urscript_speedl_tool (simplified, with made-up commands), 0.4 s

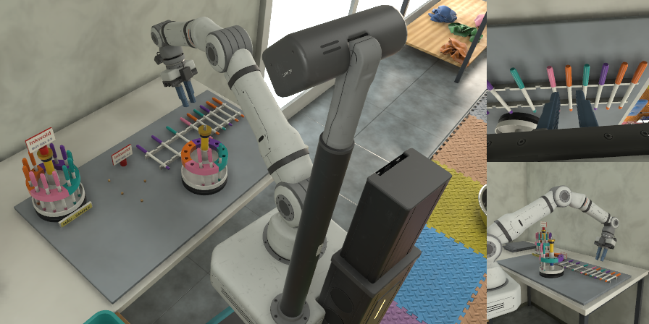R -117 946 1220, 33 90 -29, 63 2 78, 22. Base. Camera 1033, 4 70 71, 100 -6 0

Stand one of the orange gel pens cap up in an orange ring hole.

speedl(in_tool([0.004, 0.003, 0.007, 0.00, -0.06, 0.06]), a=5)
rq_move(203)
set_base([0.000, 0.000, 0.000])
